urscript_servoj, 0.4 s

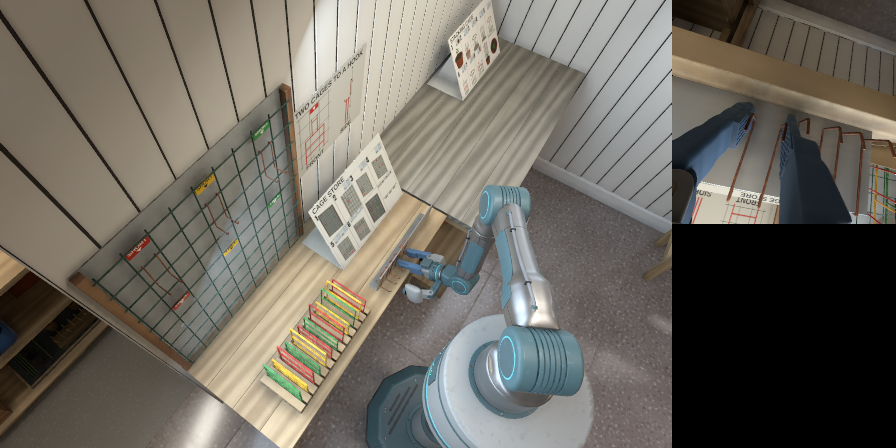R joints 60 94 99 -54 -65 -12, 420 -314 32, 85 0 -53, 1 100 1, 38. Torso joints 419. Base. Camera 263 392 1467, 27 -42 -87, -82 -57 2
servoj([1.0514, 1.6395, 1.7248, -0.9439, -1.1390, -0.2082])
rq_move(148)
set_torso([0.419])
set_base([0.000, 0.000, 0.0000])

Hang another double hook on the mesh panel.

servoj([1.0528, 1.4806, 1.9030, -0.9402, -1.1496, -0.2249])
rq_move(175)
